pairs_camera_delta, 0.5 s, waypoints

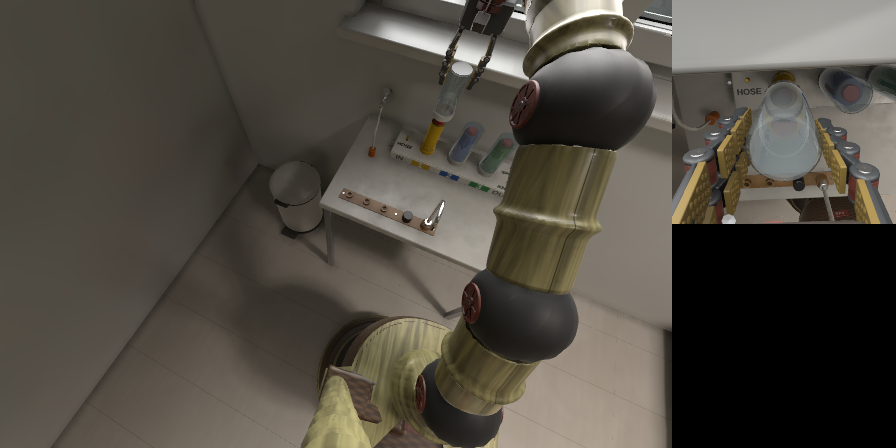R 310 -372 703, 0 43 90, 90 39 -19, 56. Base. Camera 1504, 0 -43 -90

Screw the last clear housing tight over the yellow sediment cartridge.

position x=+0 y=+12 z=+27 rotation rx=-0.1 ry=-2.9 rz=-6.1 grip=-6 | base forward=+0 left=+0 turn_left=+0.0
